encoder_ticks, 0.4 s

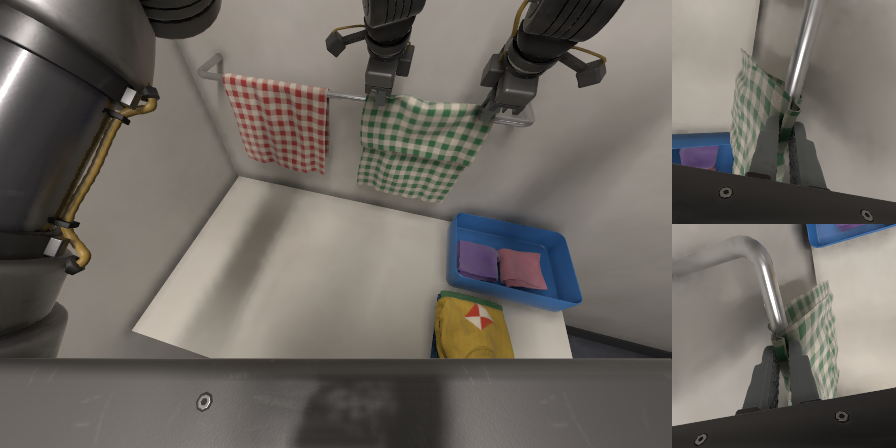R joints 132 34 -120 108 -73 6 85, 580 -297 479, 41 -11 -91, -87 25 -42, 11. L joints 121 -15 -112 60 -65 19 64, 636 -95 478, 41 -11 -91, 87 -25 42, 11. Torso joints 854. Base. Head 0 56. Camera 120 0 758, 56 0 -83, 0 -100 0
3548,2440,686,3279,1215,2113,3018,11,3425,1875,770,2727,1303,2266,2778,11,854,0,0,2048,2048,2685

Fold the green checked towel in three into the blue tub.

3546,2436,685,3279,1212,2110,3019,5,3423,1874,768,2723,1305,2266,2776,6,854,0,0,2048,2048,2685
